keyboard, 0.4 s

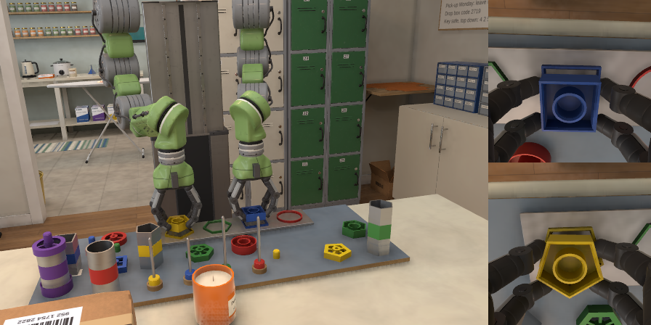R -174 422 906, 0 100 0, 97 0 23, 38, tips 19 -26 147, 18 28 146, -18 25 146, -18 -24 146. L 9 422 951, 0 100 0, 97 0 24, 45, tips 18 30 146, 18 -31 146, -18 -30 146, -18 30 146. Base. Camera 1335, -1 30 96, 100 3 0

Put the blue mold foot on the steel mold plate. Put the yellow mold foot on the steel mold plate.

R> d1 x15 L> d1 x15
